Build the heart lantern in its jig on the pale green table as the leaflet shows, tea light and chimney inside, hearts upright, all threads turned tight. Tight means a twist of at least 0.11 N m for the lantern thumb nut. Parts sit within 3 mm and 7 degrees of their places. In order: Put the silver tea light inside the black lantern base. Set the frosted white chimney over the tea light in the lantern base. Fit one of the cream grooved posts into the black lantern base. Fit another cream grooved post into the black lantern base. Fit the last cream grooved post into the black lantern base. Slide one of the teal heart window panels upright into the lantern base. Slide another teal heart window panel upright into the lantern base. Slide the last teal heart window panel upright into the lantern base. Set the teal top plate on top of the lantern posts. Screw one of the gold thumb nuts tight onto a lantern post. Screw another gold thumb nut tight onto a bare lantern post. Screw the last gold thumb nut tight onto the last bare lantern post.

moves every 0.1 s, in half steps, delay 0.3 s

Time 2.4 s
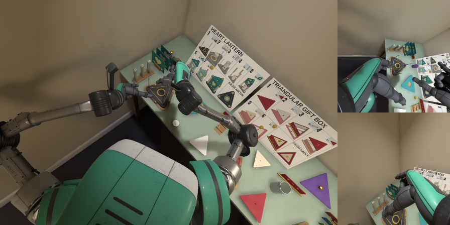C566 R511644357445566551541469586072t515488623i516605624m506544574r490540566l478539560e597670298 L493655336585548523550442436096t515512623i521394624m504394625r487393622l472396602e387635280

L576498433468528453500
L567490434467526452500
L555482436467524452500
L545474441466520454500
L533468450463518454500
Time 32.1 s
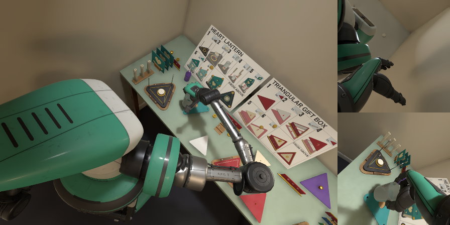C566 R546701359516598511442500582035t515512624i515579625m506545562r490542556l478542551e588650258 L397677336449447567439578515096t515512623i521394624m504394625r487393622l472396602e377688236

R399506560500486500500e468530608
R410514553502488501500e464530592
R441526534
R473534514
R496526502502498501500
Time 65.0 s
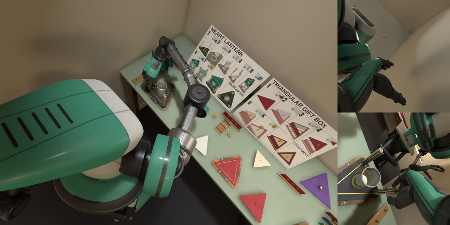C566 R494707386469595508468497405017t515524624i515570625m506543573r491541566l478539557e544654331 L397677336449447567439578515096t515512623i521394624m504394625r487393622l472396602e377688236

R499452517502536501500
R498474522502548501500
R500490526500556500500
R498494527502556501500e538494479
R496496527503556500500
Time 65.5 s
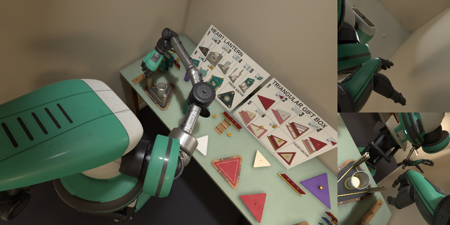C566 R494694389471595514451498413017t515524624i515570625m506543574r491541566l478539559e547649330 L397677336449447567439578515096t515512623i521394624m504394625r487393622l472396602e377688236

R497496526503556500500
R497496526502556501500
R498498527502556501500
R497500529503556500500e522486482
R497502529503556500500e520480482
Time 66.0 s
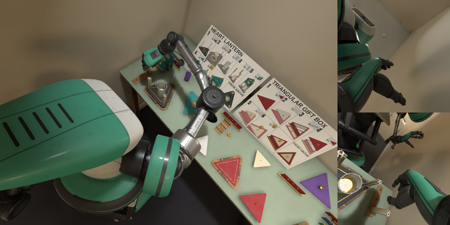C566 R493692396482594527415499447017t515524624i515570625m506543574r491541566l478539559e556648325 L397677336449447567439578515096t515512623i521394624m504394625r487393622l472396602e377688236

R496500527503556500500e514478489
R497504529503556500500e510478490
R496504530503556500500e503474497
R496502530503556500500e496464499
R496506527501556498500
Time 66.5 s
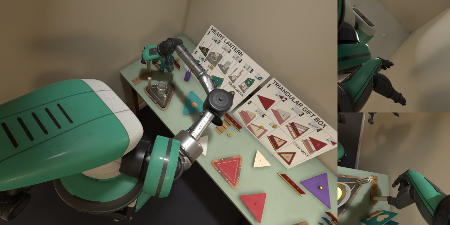C566 R493692403497594533400499494017t515524624i515570625m506543574r491541566l478539559e561645321 L397677336449447567439578515096t515512623i521394624m504394625r487393622l472396602e377688236

R496504530501556498500
R496508530501556498500
R497510532503556497500
R496514530503554497500e452456520
R497518529503548497500e450466523
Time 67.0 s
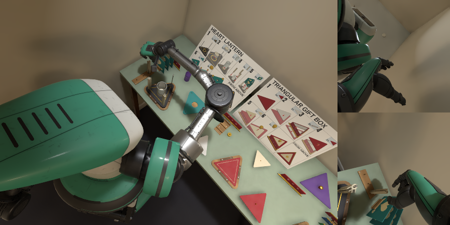C566 R493694411514594531410499543017t515524624i515570625m506543574r491541566l478539559e559636322 L397677336449447567439578515096t515512623i521394624m504394625r487393622l472396602e377688236

R499528520501532498500
R501534508501516498500
R502526501501506498500
hold
hold
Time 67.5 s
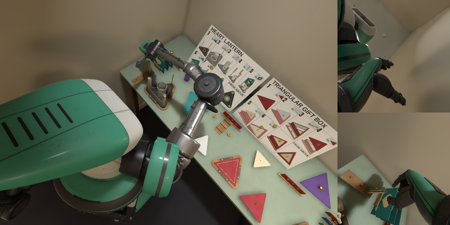C566 R492699417525594524432500574017t515524624i515570625m506543574r491541566l478539559e549628326 L397677336449447567439578515096t515512623i521394624m504394625r487393622l472396602e377688236

hold
R497518497497500500500
R495536496
R498544496
R498536499
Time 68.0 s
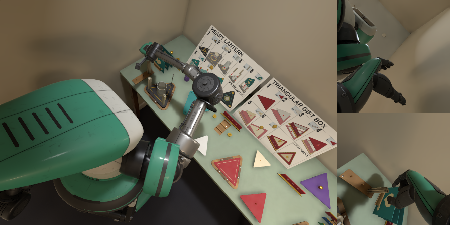C566 R492701417526594524433500575017t515524624i515570625m506543574r491541566l478539559e548629327 L397677336449447567439578515096t515512623i521394624m504394625r487393622l472396602e377688236

R500520500
hold
hold
Rt500503500i500497500
Rt500508500i500492500
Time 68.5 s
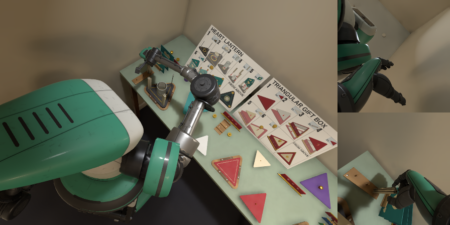C566 R492710417526594522433500575017t515524624i515570625m506543574r491541566l478539559e548633329 L397677336449447567439578515096t515512623i521394624m504394625r487393622l472396602e377688236

R500500500t500512500i501488500
Rt500502500i500498500
Rt501507498i501494498m500500498r500500499l501500499
Rt500503500i500496500m500501500r499500500l501500500
Rt500502500i500497500
Rt500505499i500494499m500500499r500500499l500500499
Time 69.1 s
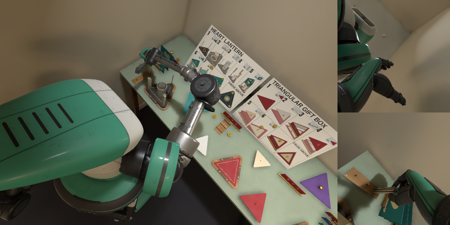C566 R492710417526594523434500575005t515532624i516561625m506543574r491541566l478539559e548633329 L397677336449447567439578515096t515512623i521394624m504394625r487393622l472396602e377688236

Rt501510496i501490496m500500497r500500497l500500497
hold
R500498500t501511496i502489496m500500497r500500497
R500482500m500500497r500500497l501501498
R500464500t501511497m500500497l501501498e501476493
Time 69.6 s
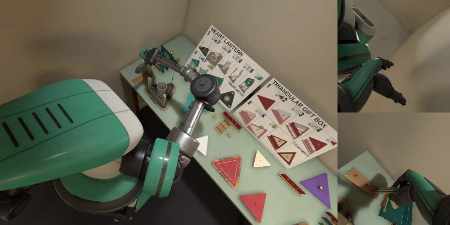C566 R492710417526594523434500575001t515535624i516558625m506544572r490540564l479540557e548633329 L397677336449447567439578515096t515512623i521394624m504394625r487393622l472396602e377688236

R500456500m500500497r500500497l501501498
R498462499m500500497r500500497l500500498
R500478500
R500490500m500500497r500501497l500500498
hold
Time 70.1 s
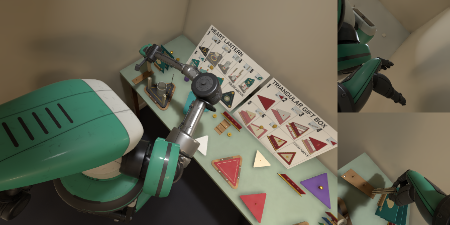C566 R492703417526594523434500575001t515535624i516558625m506544568r490540560l479541554e548630328 L397677336449447567439578515096t515512623i521394624m504394625r487393622l472396602e377688236

Rm500500497l500501498
R501496498
R513482490m500501498r499501499
R529464480499502502500
R548444467
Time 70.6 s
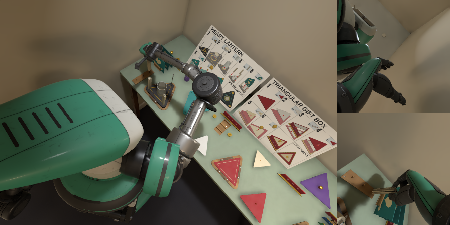C566 R492701417526594523434500575001t515535624i516558625m506544564r490541557l478541551e548629327 L397677336449447567439578515096t515512623i521394624m504394625r487393622l472396602e377688236

R561430457
R571422452e563464433
R573422449500500500500
R574426447500502503500
R577432447
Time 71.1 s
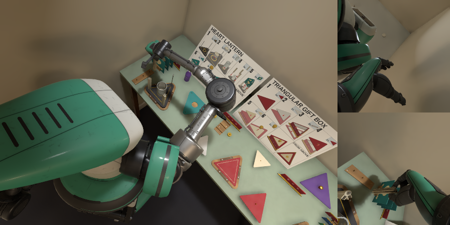C566 R502689409525594522434500575002t515535624i516558625m506545563r490542556l478541551e557624319 L397677336449446567439578515096t515512623i521394624m504394625r487393622l472396602e377688236

R578440445e555500421
R573454449e545502426
R549488465
R524518483
R507524495
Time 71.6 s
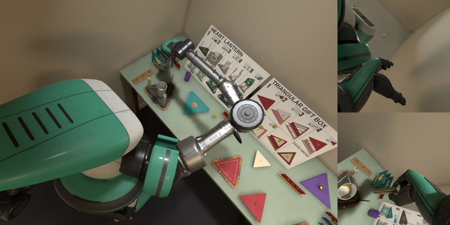C566 R522672396524594523435498576002t515535624i516558625m506545563r490542556l478541551e573621300 L397677336449446567439578515096t515512623i521394624m504394625r487393622l472396602e376688236

hold
hold
hold
R500500500
R500504500
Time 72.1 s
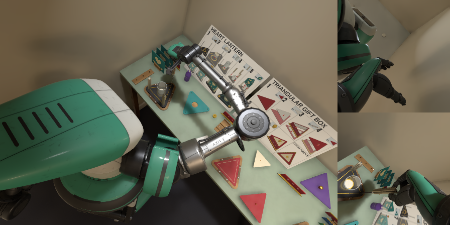C566 R527674392524594523435499576002t515535624i516558625m506545563r490542556l478541551e577623293 L397677337449447567439578515096t515512623i521394624m504394625r487393622l472396602e377688236

R500508500503500500500
R501510498
R500510497
R500508500
R500508500
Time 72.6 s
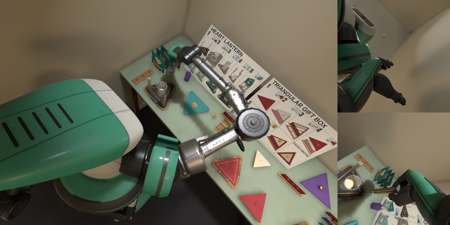C566 R527675392525594523435498576002t515535624i516558625m506545563r490542556l478541551e577623293 L397677336449447567439578515096t515512623i521394624m504394625r487393622l472396602e377688236

R500510500
R500510500
R500510500
R500508500
R498506499
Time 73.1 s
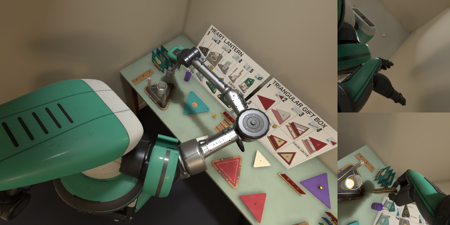C566 R527677392524594524435498576002t515535624i516558625m506545563r490542556l478541551e578624293 L397677336449447567439578515096t515512623i521394624m504394625r487393622l472396602e377688236

hold
R500500500502502501500
hold
R501500498500500500500
hold
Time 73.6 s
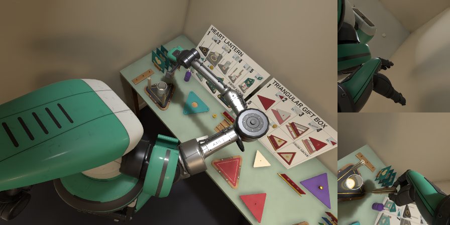C566 R526679392525594524435498576002t515535624i516558625m506545563r490542556l478541551e578624294 L397677336449447567439578515096t515512623i521394624m504394625r487393622l472396602e377688236

hold
R497514500
R497530500
R498542499
R500544500e499508507
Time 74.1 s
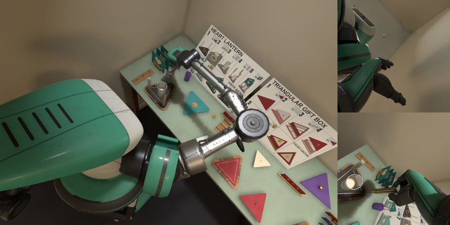C566 R527679392524594524435497576002t515535624i516558625m506545563r490542556l478541551e578625293 L397677336449447567439578515096t515512623i521394624m504394625r487393622l472396602e377688236

R500548500e499508507
R500550500e498508509
R500554500
R500554500t502511497r500501500
R501552498
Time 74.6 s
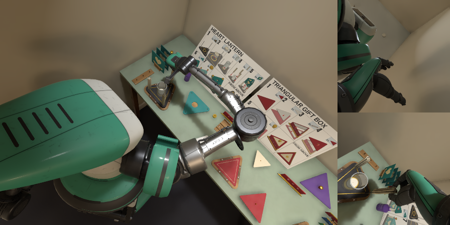C566 R526690392524594524435497576002t515535624i516558625m506545563r490542556l478541551e578627295 L397677336449447567439578515096t515512623i521394624m504394625r487393622l472396602e377688236

R500548500
R500540500501500498500e505526507
R498530499e506526505
R500516497e503520500
hold
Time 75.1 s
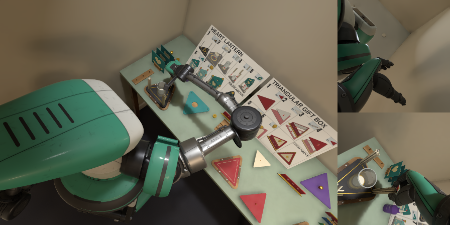C566 R526704392524594524435498576002t515535624i516558625m506545563r490543556l478541551e578631298 L397677336449447567439578515096t515512623i521394624m504394625r487393622l472396602e377688236

R500498500
hold
Rt502508498i501492498
Rt500503499i500497499
Rt500499500i500501500
Rt500499500
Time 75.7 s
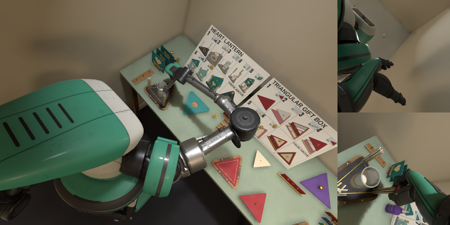C566 R526707392525594524435498576002t515535624i516558625m506545563r490543556l478541551e579635298 L397677336449447567439578515096t515512623i521394624m504394625r487393622l472396602e377688236

Rt500498500i500502500
Rt500498500i500502500
Rt500494500i499506500m500500502r500499501l500499501
Rt500492500i499508500m500497504r500499504l501497503
Rm500499504l501498505
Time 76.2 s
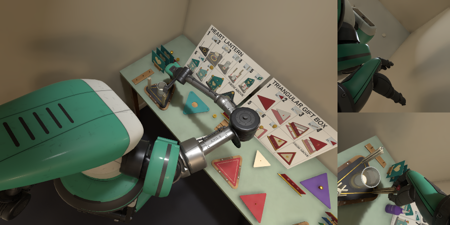C566 R526707392525594524435498576005t515533624i516560625m506545562r490543556l478541551e579635298 L397677336449447567439578515096t515512623i521394624m504394625r487393622l472396602e377688236

Rm500499507r500499507
Rm500500505
Rm500500503r500499505l500500502
R500496500m500500502r500500502
R500476500m500500502r500500502l500500502
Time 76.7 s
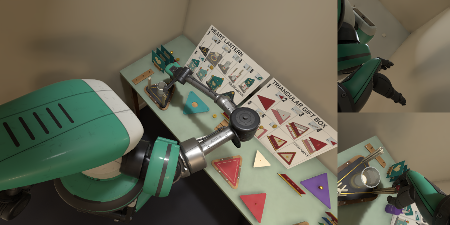C566 R526707392525594524435498576016t515525624i515569625m506544567r490541561l479539555e579635298 L397677336449447567439578515096t515512623i521394624m504394625r487393622l472396602e377688236

R499454502t500503500i500498500m500500504l500500503
R495438509499510504500i500497500
R489434520496522507500t501507499i501493499m500501500r500500498l501500500
R485452531495538512500t500499500i500499500m500500501r500499500l501500500e475470531
R480474540495548516500t500503499i500496499m500501500r500500499
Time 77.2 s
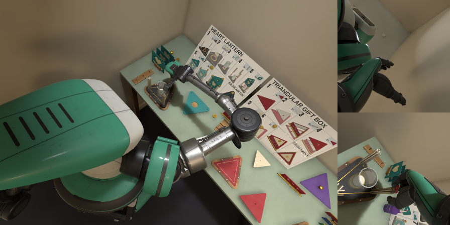C566 R526702392525594524435498576016t515525624i515569625m506543572r490540566l478539558e579634297 L397677336449447567439578515096t515512623i521394624m504394625r487393622l472396602e377688236

R477490543496554517500t499499501i499501501m500500501r500500501l500500501
R477496543496556517500t500502500i500498500
R477496543497556516500t501506499i501494499m500500498r500500498l500500498
R477498543499554517500t500499500i500501500m500500501r500500501l501500500e454494550
R476500542500554518500m500500501r500500501
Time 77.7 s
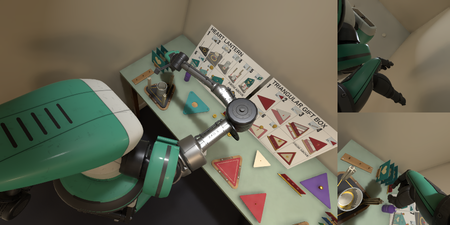C566 R522692400520597513464495593010t515529624i515564625m506544574r490540566l479539559e573629305 L397677336449447567439578515096t515512623i521394624m504394625r487393622l472396602e377688236

R479502542503556518500i499504501r500500501l500500501
R477504541505556517500
R477506541505554517500
R477508541507554516500e445510542
R478510539510554516500e443506538
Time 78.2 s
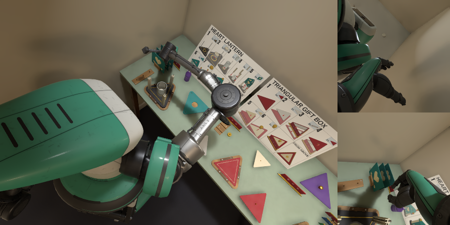C566 R516692410508600504514495599011t515529624i515565625m506544574r490540566l479539559e561628318 L397677336449447567439578515096t515512623i521394624m504394625r487393622l472396602e377688236

R478512539511554514500
R477514538511554514500
R478518536510552513500
R481524533510548513500
R487534523506532508500
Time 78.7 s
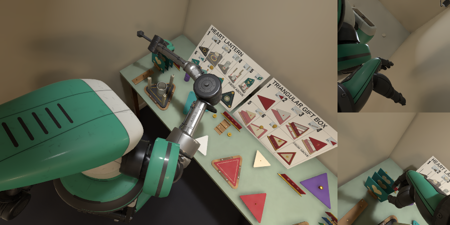C566 R510695421496599510559495580011t515528624i515565626m506544574r490540566l478539559e547631328 L397677336449447567439578515096t515512623i521394624m504394625r487393622l472396602e377688236

R492538509505516504500
R499524502502506501500
R500508500
hold
hold
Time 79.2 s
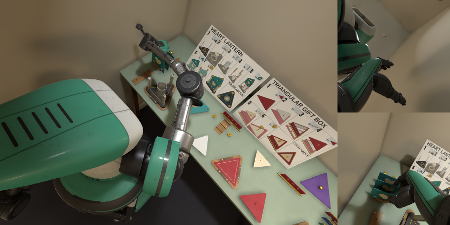C566 R505702428491598518583497556011t515528624i515565626m506544574r490540566l478539559e535639335 L397677337449447567439578515096t515512623i521394624m504394625r487393622l472396602e377688236

R502516501
R502532501e498510499
R502540501502498501500e497514503
R502532501
R503520500
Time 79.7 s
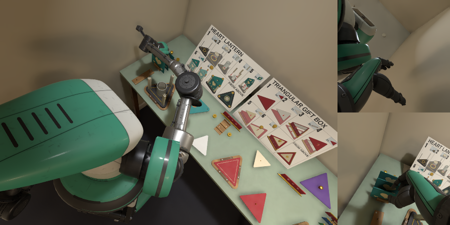C566 R505705429491598519584497555011t515528624i515565626m506544574r490540566l478539559e534640335 L397677336449447567439578515096t515512623i521394624m504394625r487393622l472396602e377688236

hold
R500500500
Rt500503500i500496500
Rt500505500i500494500
Ri501494500
Rt500504500i501494500
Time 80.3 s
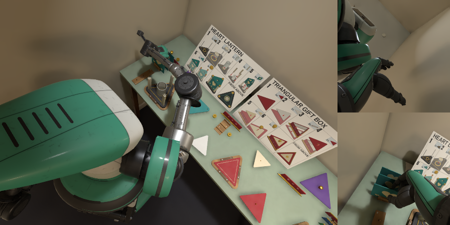C566 R506711429490598519583497556011t515528624i515565626m506544574r490540566l478539559e534643335 L397677336449447567439578515096t515512623i521394624m504394625r487393622l472396602e377688236

Rt500504500i501494500
Rt500504500i501494500
Rt500504500i501494499
Rt500504500
R500496500t500504500
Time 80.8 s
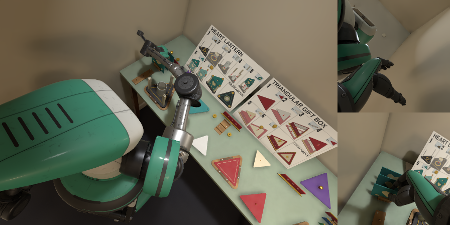C566 R506711429490598519583497556001t515534624i516557626m506544574r490540566l478539559e534643335 L397677336449447567439578515096t515512623i521394624m504394625r487393622l472396602e377688236

R500486500t500501500
R500474500t500505498i500494498m500500499r500500499
R501468498t501509496i502489496m500500497r500500497l501500497
R501468498t501512496i502487495
R500468500m500500497r500500497
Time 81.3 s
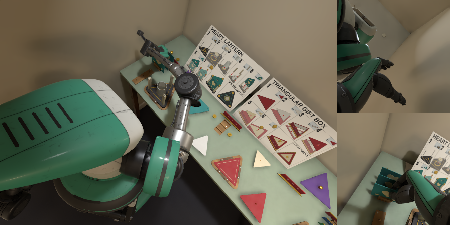C566 R506710429490598519583497556000t515538625i517553625m506544574r490540566l478539559e534642335 L397677336449447567439578515096t515512623i521394624m504394625r487393622l472396602e377688236

R500472500m500500497r500500497l501501497
R500482500m500500497
Rm500500497r500500497
Rm500500497r500500497l500500498
hold
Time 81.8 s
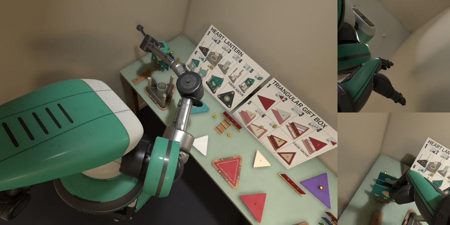C566 R506702429490598519583497556000t515539624i517551625m506544571r490540562l479539556e535639335 L397677336449447567439578515096t515512623i521394624m504394625r487393622l472396602e377688236

R500498497501498498500t502511496m500500497r500501497l500500498
R503492490501488498500
R508482478501476498500m500500497l500501499e545472480
R514472465498462499500
R514466455498452499500m500501498r499501499l500501499
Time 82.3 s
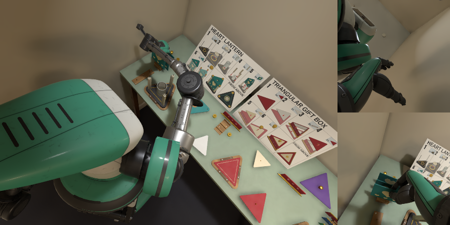C566 R506701429490598519583497556000t515539624i517551625m507544566r490540558l479540553e536639334 L397677336449447567439578515096t515512623i521394624m504394625r487393622l472396602e377688236

R514462452500446497500
R514462452500444497500
R514462452500444497500r500502499l500501500e571480445
R515464450498444499500
R515466450498444499500
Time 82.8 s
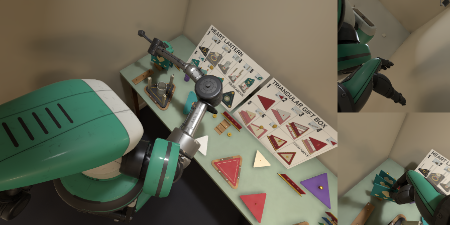C566 R508695420487598516559495580000t515539624i517551625m507545563r490541556l478541551e552632326 L397677336449446567439578515096t515512623i521394624m504394625r487393622l472396602e377688236

R514466452500446497500
R515468453500446497500
R514468452500444497500
R514472452498444499500e534510455
R514474452498444499500e529512459
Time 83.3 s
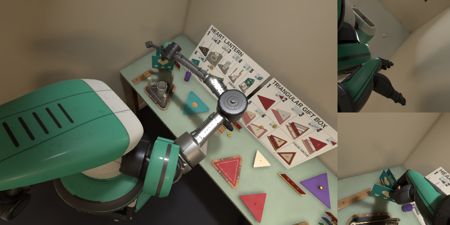C566 R512686407484598509514494599000t515539624i517551625m507545563r490543556l478542551e569629311 L397677336449446567439578515096t515512623i521394624m504394625r487393622l472396602e376688236

R514474452501444498500e525514463
R514478452501444498500
R512476453501444498500
R514480452498444499500
R512482450498444499500
